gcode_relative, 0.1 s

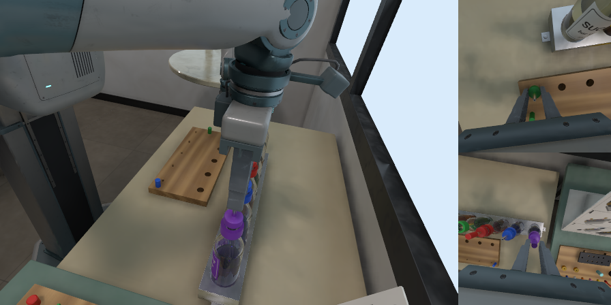R 665 -172 275, 0 -1 -100, 15 -99 1, 24. L 448 335 37, 0 0 -100, 15 -99 0, 31. Base. Camera 735 -447 559, -26 77 -59, 92 38 9

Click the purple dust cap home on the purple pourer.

T1 G91 G1 X0.0 Y0.0 Z1.6
T2 G91 G1 X-0.1 Y-0.2 Z0.9 A0.0 B0.0 C0.0 S21.1
